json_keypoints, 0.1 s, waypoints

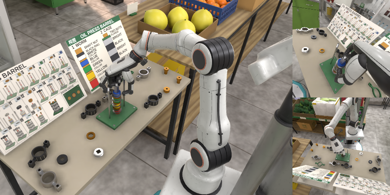R 537 -172 127, -11 23 -97, 93 37 -1, 27, tips 24 34 156, 23 101 157, 9 63 90, -14 61 80, -31 59 73. Base. Camera 73 635 959, 27 -69 -67, -91 -41 6
{"arm": {"points": [549.2, -200.2, 243.4, 514.9, -181.0, 127.6, 558.3, -163.6, 127.1], "thumb": [23.9, 33.8, 155.7], "index": [23.4, 100.6, 157.3], "middle": [9.1, 63.3, 89.8], "ring": [-14.1, 61.0, 79.9], "little": [-31.2, 59.0, 73.1]}, "base": [0.0, 0.0, 0.000]}

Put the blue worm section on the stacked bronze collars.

{"arm": {"points": [549.3, -200.1, 244.4, 512.9, -181.7, 128.7, 560.4, -162.6, 128.1], "thumb": [22.4, 30.9, 157.8], "index": [22.4, 102.6, 159.3], "middle": [9.1, 62.6, 97.3], "ring": [-14.1, 58.0, 87.9], "little": [-31.2, 58.0, 78.1]}, "base": [-0.1, -0.1, 0.000]}
